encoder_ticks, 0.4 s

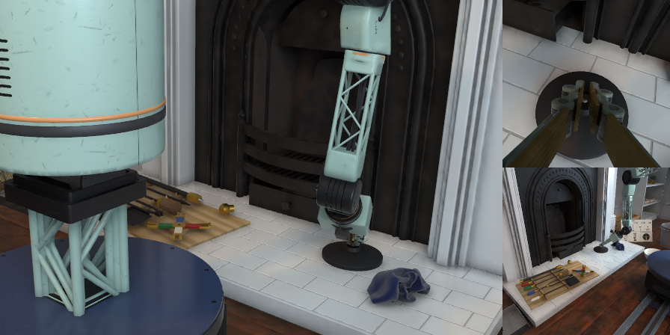R joints 19 107 81 149 57 -6, 831 -129 114, 74 20 -64, 26 -97 0, 9. Torso joints 10. Base. Camera -618 -772 794, 79 54 -30, 57 -82 3
2269,3267,2971,3744,2696,1984,9,10,0,0,2048

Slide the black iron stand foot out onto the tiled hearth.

2269,3267,2971,3744,2696,1985,30,9,0,0,2048
